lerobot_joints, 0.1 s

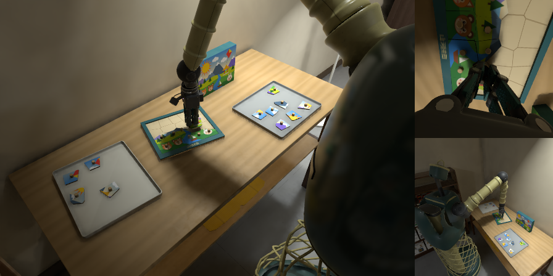R joints 128 30 -2 112 -56 -20 -3, 619 -422 60, -1 0 -100, 54 -84 0, 11. Torso joints 703. Base. Camera 307 462 859, 19 -69 -69, -96 -27 0
{"j1.pos": 127.6, "j2.pos": 29.8, "j3.pos": -1.9, "j4.pos": 112.3, "j5.pos": -56.3, "j6.pos": -20.0, "j7.pos": -3.4, "grip.pos": 10, "t1.pos": 703.4, "forward.pos": 0.0, "left.pos": 0.0, "turn_left.pos": 0.0}

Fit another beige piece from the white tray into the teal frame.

{"j1.pos": 126.7, "j2.pos": 29.6, "j3.pos": -2.0, "j4.pos": 112.0, "j5.pos": -56.4, "j6.pos": -18.9, "j7.pos": -3.0, "grip.pos": 0, "t1.pos": 703.4, "forward.pos": 0.0, "left.pos": 0.0, "turn_left.pos": 0.0}
